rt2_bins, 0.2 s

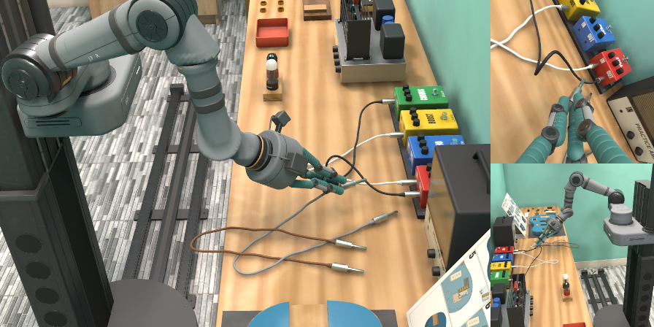R 585 -151 75, 73 31 -61, 56 24 79, 9. Base. Camera 497 -1173 884, -7 80 -59, 100 4 -6

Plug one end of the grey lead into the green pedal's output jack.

0 130 139 159 129 129 127 255 128 128 128
